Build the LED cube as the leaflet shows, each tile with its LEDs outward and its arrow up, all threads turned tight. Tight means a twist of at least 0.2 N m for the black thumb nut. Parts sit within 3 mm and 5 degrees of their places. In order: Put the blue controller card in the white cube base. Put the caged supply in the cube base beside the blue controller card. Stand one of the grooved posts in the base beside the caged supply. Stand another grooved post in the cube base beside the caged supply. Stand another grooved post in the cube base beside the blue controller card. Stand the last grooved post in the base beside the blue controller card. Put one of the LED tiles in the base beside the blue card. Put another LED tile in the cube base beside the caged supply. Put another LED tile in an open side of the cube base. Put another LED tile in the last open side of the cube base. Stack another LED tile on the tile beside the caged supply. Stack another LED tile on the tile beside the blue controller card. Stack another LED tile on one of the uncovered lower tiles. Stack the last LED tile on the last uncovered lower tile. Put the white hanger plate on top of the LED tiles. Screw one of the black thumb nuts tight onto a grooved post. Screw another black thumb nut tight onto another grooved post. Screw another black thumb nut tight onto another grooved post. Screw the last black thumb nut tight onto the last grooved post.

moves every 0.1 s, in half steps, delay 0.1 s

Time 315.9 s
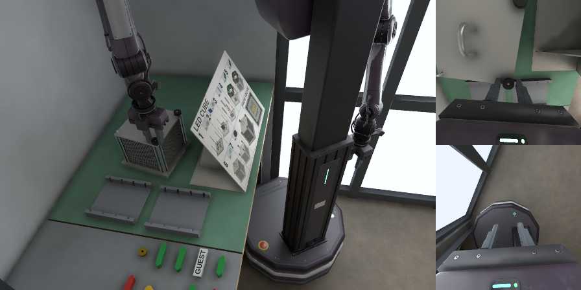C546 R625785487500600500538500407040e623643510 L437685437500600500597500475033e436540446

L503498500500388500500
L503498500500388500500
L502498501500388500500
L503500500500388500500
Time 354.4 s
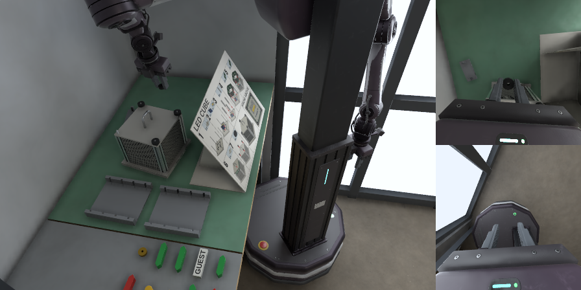C546 R625785487500600500538500407040e623643511 L435677496506598519595500467023e442568422

L447498439500410500500
L448498438500410500500e537502463
L449496436499408502500e533510467
L451496435500408500500e532506472
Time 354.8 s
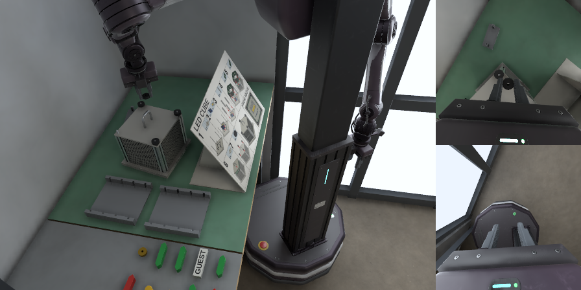C546 R625785487500600500538500407040e623643511 L423676483493598519593500537023e450566413

L452496433500408500500e525506479
L456496429500408500500e518510481
L457496430500410500500e517510486
L460498430500414500500e511510491
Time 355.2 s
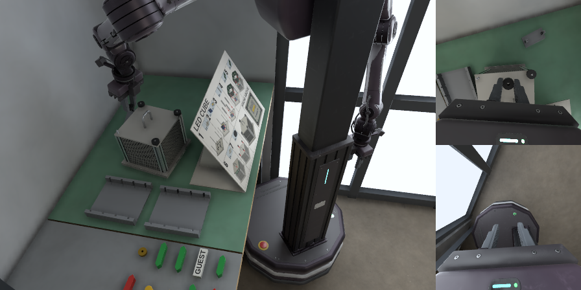C546 R625785487500600500538500407040e623643510 L412676468483598510546499589023e457568407

L466498435500420500500e508512494
L476502448499436502500e504514498
L484510463497456500500
L491518482500476500500
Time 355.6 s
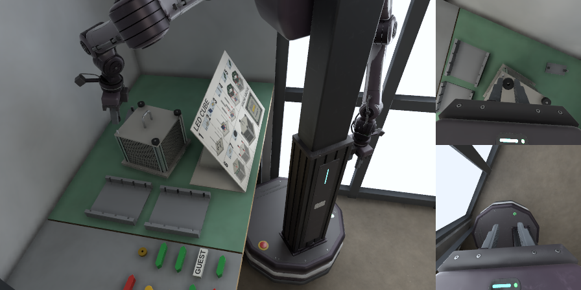C546 R625785487500600500538500407040e624643511 L404676454480598498488500599023e459571406

L497522495500490500500
L501516498
hold
hold
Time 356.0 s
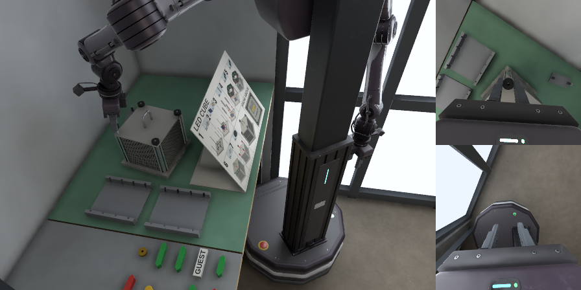C546 R625785487500600500538500407040e624643511 L402680451481598495477500597023e457572407

hold
hold
hold
L503498503
hold
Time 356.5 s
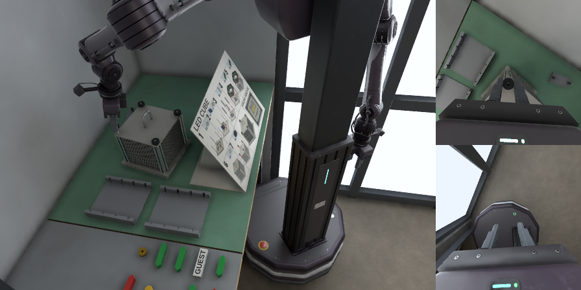C546 R625785487500600500538500407040e624643511 L402680451481598495477500597023e457572407

hold
hold
L503500500
L503502500
L503504500
